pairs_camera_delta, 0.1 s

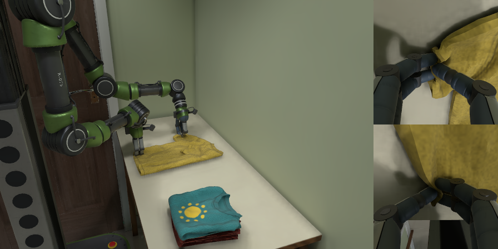R -221 126 1315, 1 91 40, 38 37 -85, 0, tips 0 -7 141, 12 7 144, -12 8 144. L -22 53 1467, 1 91 41, 39 37 -84, 0, tips 0 4 140, 12 -7 144, -12 -7 144. Base. Camera 649, -2 -92 -40

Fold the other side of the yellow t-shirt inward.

R: position x=+0 y=-3 z=-4 rotation rx=+2.1 ry=-0.6 rz=+0.7 thumb thumb_x=+0 thumb_y=+16 thumb_z=-8 index index_x=+0 index_y=-12 index_z=-6 middle middle_x=+0 middle_y=-13 middle_z=-5 | L: position x=+2 y=-14 z=-11 rotation rx=+1.2 ry=-0.1 rz=+0.2 thumb thumb_x=+0 thumb_y=-13 thumb_z=-7 index index_x=+0 index_y=+12 index_z=-5 middle middle_x=+0 middle_y=+12 middle_z=-6 | base forward=+0 left=+0 turn_left=+0.0
